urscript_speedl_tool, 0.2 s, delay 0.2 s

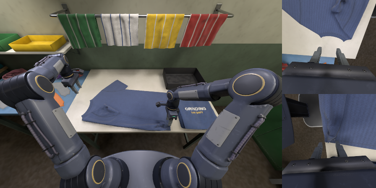R 191 633 305, 0 96 -26, -1 26 96, 40. L -448 506 487, 0 100 0, 0 0 -100, 45. Base. Head 0 49. Camera 1509, 0 75 66, 100 0 0

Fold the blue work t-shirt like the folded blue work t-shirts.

speedl(in_tool([0.001, -0.011, -0.059, -0.17, 0.00, 0.00]), a=5) # right
rq_move(162) # right
speedl(in_tool([0.000, 0.000, 0.000, 0.00, 0.00, 0.00]), a=5) # left
rq_move(150) # left
set_base([0.000, 0.000, 0.00])
set_head([0.00, 0.00])
